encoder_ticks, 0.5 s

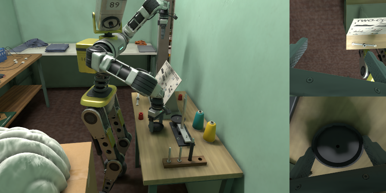R joints 81 33 -121 110 -112 60 113, 343 -126 23, 0 0 -100, -47 -88 0, 88. L joints 137 -12 100 98 -136 -86 -81, 313 463 436, 0 0 -100, 0 -100 0, 110. Torso joints 461. Base. Camera 412 -1095 689, -13 89 -44, 99 16 2
2968,2421,671,3300,774,2731,3339,88,3611,1913,3180,3165,500,1067,1131,110,461,0,0,2048

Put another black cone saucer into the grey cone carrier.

3068,2543,678,3258,914,2741,3112,86,3611,1913,3180,3164,500,1067,1131,110,460,0,0,2048
